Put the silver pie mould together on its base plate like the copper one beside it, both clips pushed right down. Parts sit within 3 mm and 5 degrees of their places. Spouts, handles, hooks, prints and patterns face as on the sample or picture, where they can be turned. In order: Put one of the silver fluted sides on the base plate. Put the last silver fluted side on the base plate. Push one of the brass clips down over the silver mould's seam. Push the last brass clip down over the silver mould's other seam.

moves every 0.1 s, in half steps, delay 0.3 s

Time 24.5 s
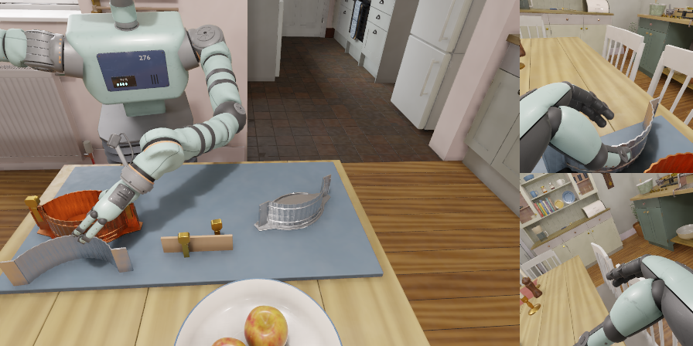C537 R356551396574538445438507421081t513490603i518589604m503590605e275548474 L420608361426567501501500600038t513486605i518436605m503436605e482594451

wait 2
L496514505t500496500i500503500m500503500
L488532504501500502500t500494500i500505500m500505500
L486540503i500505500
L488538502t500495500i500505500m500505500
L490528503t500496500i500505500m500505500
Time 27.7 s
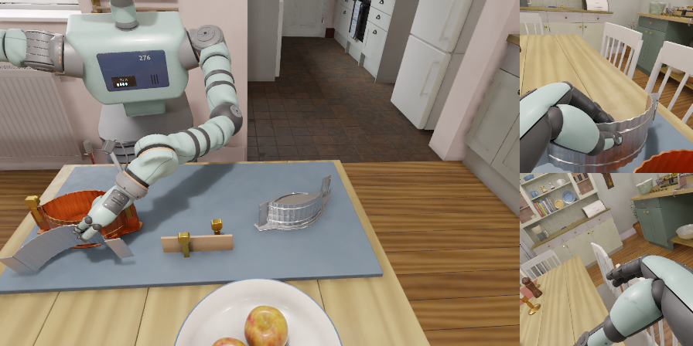C537 R356551396574538445439507421081t513490603i518589604m503590605e275548474 L416611361426567501501500600000t513467604i516456606m504457605e480596451

L583444549496488502500
L592462553496488502500
L597478555496488502500
L600488556496488502500
L600496556496486500500t501487495i500512496m500503499
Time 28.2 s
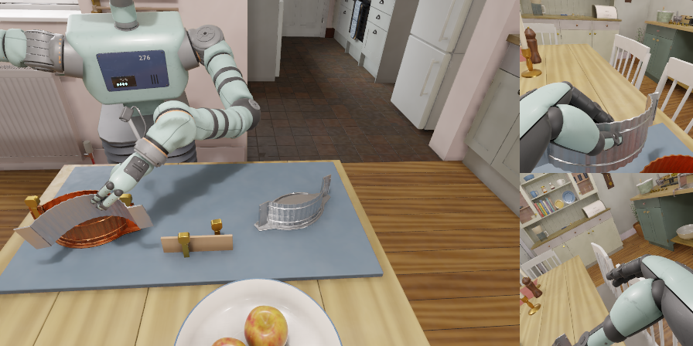C537 R356551396575538445439507421081t513490603i518589604m503590605e275548474 L429596368425566495495502600000t513467604i516456606m504457605e495593455

L598500556496486500500
L598506556496488502500
L599510554496488502500
L601514553496486502500
L599516554496486502500
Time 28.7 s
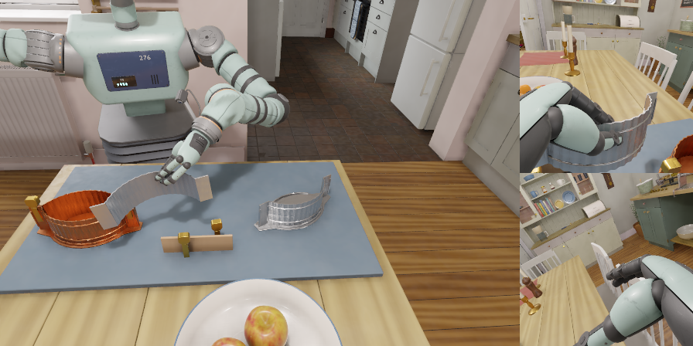C537 R356551396575538445439507421081t513490603i518589604m503590605e275548474 L456593383427566482482506598000t513467604i516456606m504457605e516597474

L598518552496488502500
L598520552496486500500
L597524550496486500500
L597528550496486500500e510508578
L596532548496486502500e503512573
